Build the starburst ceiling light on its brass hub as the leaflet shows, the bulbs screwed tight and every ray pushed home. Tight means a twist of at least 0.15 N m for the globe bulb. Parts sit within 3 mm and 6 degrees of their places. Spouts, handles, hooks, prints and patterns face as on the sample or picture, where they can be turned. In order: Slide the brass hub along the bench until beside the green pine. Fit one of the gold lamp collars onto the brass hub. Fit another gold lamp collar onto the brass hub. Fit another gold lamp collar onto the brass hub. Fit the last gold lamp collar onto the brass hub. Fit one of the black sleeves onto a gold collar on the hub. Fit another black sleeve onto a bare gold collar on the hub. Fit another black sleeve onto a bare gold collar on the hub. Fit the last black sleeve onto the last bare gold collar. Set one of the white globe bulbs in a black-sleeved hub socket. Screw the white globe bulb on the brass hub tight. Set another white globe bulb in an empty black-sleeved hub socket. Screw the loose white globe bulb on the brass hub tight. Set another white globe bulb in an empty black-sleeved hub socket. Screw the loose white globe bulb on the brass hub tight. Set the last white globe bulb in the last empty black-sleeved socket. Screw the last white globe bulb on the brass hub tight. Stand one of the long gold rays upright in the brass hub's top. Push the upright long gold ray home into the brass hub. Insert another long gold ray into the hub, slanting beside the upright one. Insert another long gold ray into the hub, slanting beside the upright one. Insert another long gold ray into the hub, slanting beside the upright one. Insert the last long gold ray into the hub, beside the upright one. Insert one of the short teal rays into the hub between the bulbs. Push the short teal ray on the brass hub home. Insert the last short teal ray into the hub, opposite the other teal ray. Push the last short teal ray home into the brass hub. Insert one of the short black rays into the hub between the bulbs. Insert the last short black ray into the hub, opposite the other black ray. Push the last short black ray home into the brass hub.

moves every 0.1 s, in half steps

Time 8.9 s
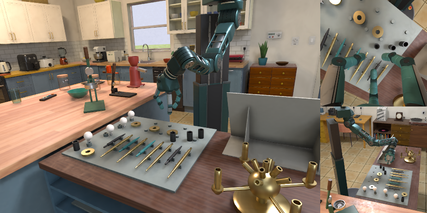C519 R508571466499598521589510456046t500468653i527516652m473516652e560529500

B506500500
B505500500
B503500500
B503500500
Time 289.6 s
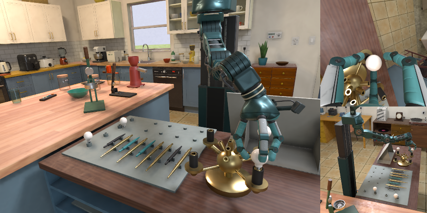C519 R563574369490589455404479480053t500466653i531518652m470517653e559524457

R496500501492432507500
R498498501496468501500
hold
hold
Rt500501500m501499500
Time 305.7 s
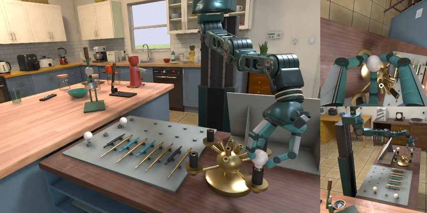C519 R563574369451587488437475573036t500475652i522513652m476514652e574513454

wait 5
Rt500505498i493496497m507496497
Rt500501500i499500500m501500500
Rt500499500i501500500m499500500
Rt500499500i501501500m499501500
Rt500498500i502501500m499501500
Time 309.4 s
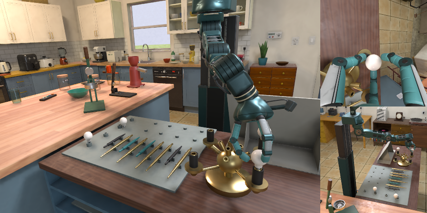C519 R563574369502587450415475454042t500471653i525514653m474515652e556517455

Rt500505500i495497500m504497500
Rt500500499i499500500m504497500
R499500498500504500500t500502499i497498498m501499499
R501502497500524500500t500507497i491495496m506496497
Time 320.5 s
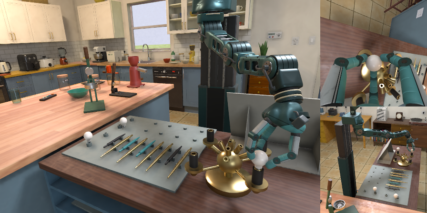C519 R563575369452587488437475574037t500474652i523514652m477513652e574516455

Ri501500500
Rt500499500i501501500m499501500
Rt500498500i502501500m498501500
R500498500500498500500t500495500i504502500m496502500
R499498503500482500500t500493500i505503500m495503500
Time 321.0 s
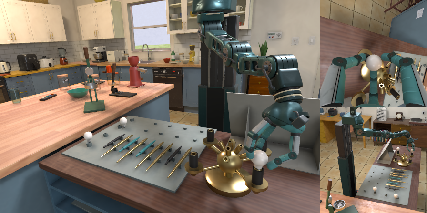C519 R563575369452587487436475572046t500469653i527516652m473515652e574517455

R499500503500462500500t500495500
R500502506500448500500
R497498505500438500500
R496500506500424500500
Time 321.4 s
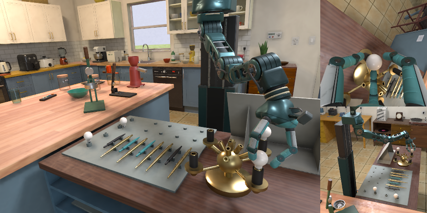C519 R564575370461587469412475541053t500465653i530517652m470517652e570530459

R495500504500412500500
R492500502500408500500
R492500502500412500500
R494500500500420500500
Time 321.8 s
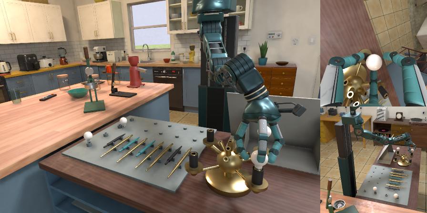C519 R563575370487586451405475480053t500465653i530517652m470517652e561531460

R496500499500428500500
R497498499500452500500
R500498500500478500500
hold
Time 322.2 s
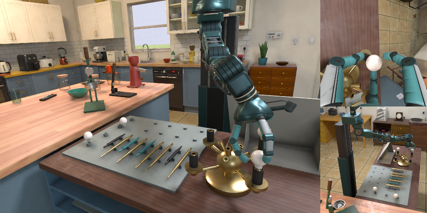C519 R563575369502586449415474454053t500465653i530517652m470517652e556520456

hold
Rt500501500i499499500m501499500
Rt500505500i496497500m504497500
Rt500505500
Rt500505500i496497500m504497500
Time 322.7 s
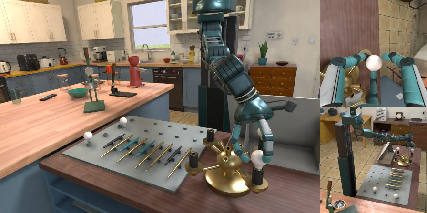C519 R563575370501586450415474454046t500469653i527516652m473515652e556519456

Rt500505500i496497500m504497500
Rt500505500i496497500m504497500
R501500502500502500500t500505500i496497500m505497500
R500500500500506500500t500502499i497498499m503498499
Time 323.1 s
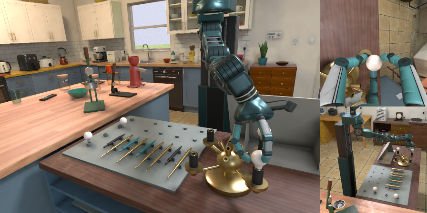C519 R563575370501586449415474454038t500474653i524514653m476514653e556520456

R502500499500528500500t500506497i492495496m508495496
R504500499500554500500t500510496i486492494m513493494
R506500500500574500500t500511495i486492493m514492493
R506500500500584500500t500511496i486492494
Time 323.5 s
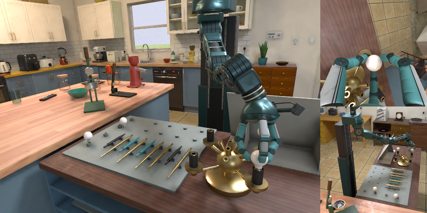C519 R563575369484586452404474485036t500474652i523513652m477513652e561530460

R506500498500590500500
R506500498500594500500
R503500497500586500500
R504498499500568500500
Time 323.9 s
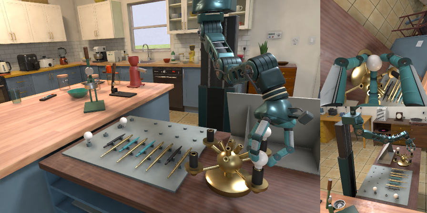C519 R563575369459587472415475546036t500475652i523513652m478513652e570529459

R502498499498552501500
R502500499500546500500
R500498500500538500500
R501498502501520502500
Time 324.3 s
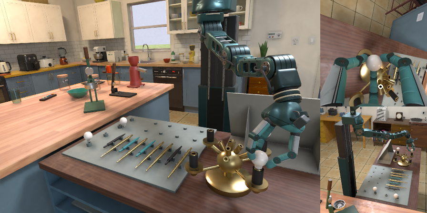C519 R563575369452587487435475572036t500474652i523513652m478513652e574518455

R501500502501506502500
hold
hold
hold
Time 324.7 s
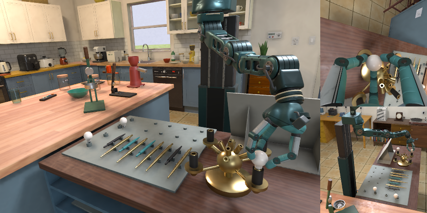C519 R564575369451586488438475574036t500475652i523513652m478513652e575515454

Rt500506498i492495497m507496497
Rt500501500i499500500m501500500
Rt500499500i501500500m499500500
R499498503t500498500i501501500m499501500
Rt500498500i501501500m498501500
R498500501500496500500t500498500i502501500m498501500
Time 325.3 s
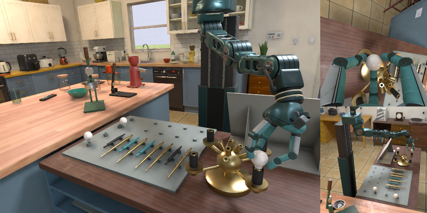C519 R564575369451586488437474573041t500471653i526515653m475514652e575516455

R499500503500478500500t500493500i505503500m495503500
R499500503500460500500t500494500m495503500
R497500505500450500500
R497498503499442498500
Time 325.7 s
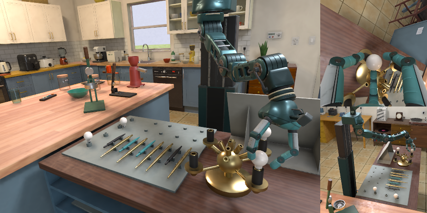C519 R564575369456586474419474552053t500465653i530517653m471517652e572527458

R496500506501426497500
R495500504502412499500
R492500502500408500500
R492500502500412500500
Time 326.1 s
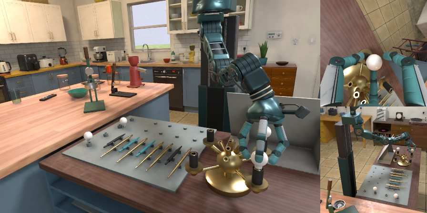C519 R563575370476587456403475503053t500465653i530518653m470517652e563532460

R494500502500422500500
R496500499502432499500
R497498499502450499500
R500496500500476500500
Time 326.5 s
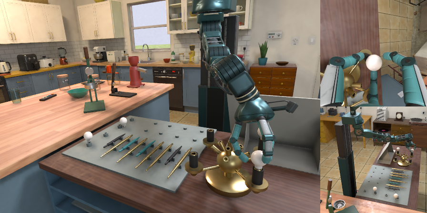C519 R563575370501587450414475455053t500465653i530518653m470517652e556520456

R501500502500494500500
hold
R500500500500500500500
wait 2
Rt500506500i495497500m504498500
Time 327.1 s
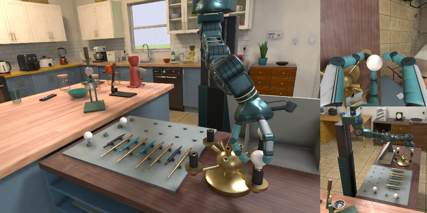C519 R563575370501587450415475454053t500465653i530518653m470517652e556519456

hold
R500498500t500506500i495497500m504498500
Rt500506500i495497500m504498500
Rt500506500i495497500m504498500
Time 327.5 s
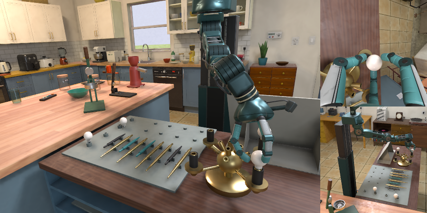C519 R563575370501587450415475454041t500473653i525514653m475515652e556519456

Rt500506500i499499500m504498500
Rt500502499i497498499m501499500
R500502500500506500500t500506497i492495496m506496497
R501502497500528500500t500509496i487492494m511494495
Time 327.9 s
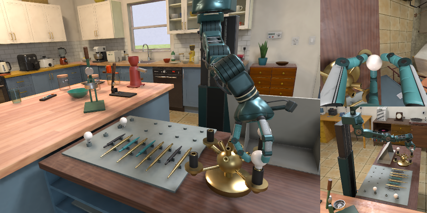C519 R563575370501587450415475454038t500474653i525514653m476514653e556519456

R504500499500550500500i488493495
R504500501500562500500
R506500498500576500500m509495497
R505500496500598500500
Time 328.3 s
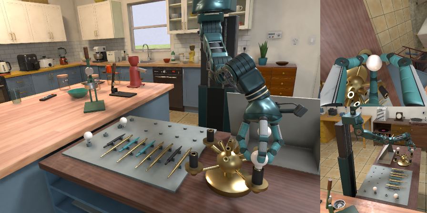C519 R563575369479587455403475496036t500475653i524514653m477513652e562530460

R507500496500604500500
R505500496498592501500t500510496i488493495m511494495
R503500497498580501500t500511496i486492494m512493495
R503500497500566500500t500512495i485491493m513492494
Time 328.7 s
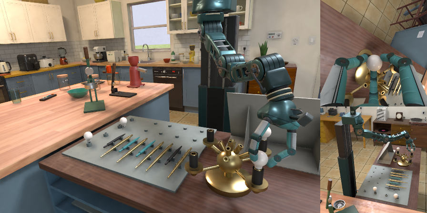C519 R564575369456587478422475558036t500475652i524514652m477513652e572526458

R502500499500540500500
hold
R501498502
Rt500510496i486492494m512493495
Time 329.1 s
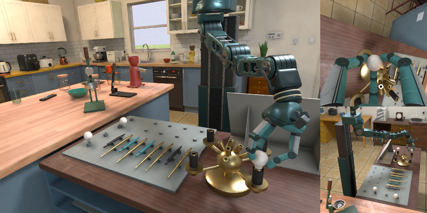C519 R564575369452587486434475570036t500475652i524514652m477513652e574519455

Rt500512496i485491494m513493495
Rt500508497i489494496m509495496
Rt500502499i497498499m503498499
Rt500499500i501500500m499500500
Rt500499500i501501500m499501500
Rt500499500i501501500m498501500
Rt500498500i502501500m498501500
R498500501500494500500t500493500i505503500m495503500
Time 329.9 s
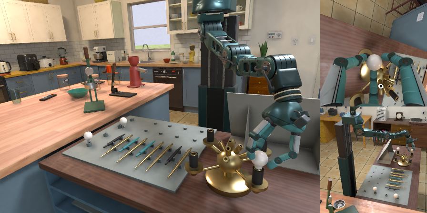C519 R564575369452587486433475570043t500472653i527515653m474515652e574519455

R497500503500470500500t500493500
R495500504500444500500
R493500504500428500500
R493498504500418500500
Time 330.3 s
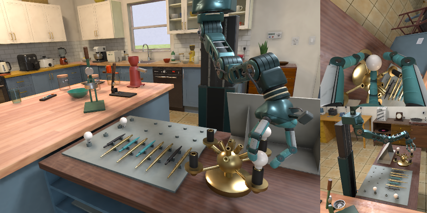C519 R563575369462587468411475537053t500465653i531518653m470517652e569530459

R493500504500412500500
R494500502500410500500
R494500502500418500500
R494498500500430500500
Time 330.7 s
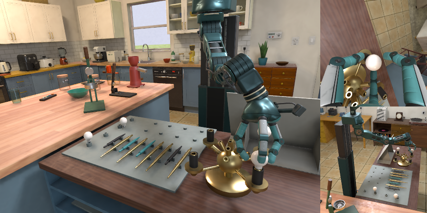C519 R563575369488586451406474479053t500465653i531518653m470517652e561530460

R496500499502438499500
R497500499502452499500
R498498501499476498500
R501498502
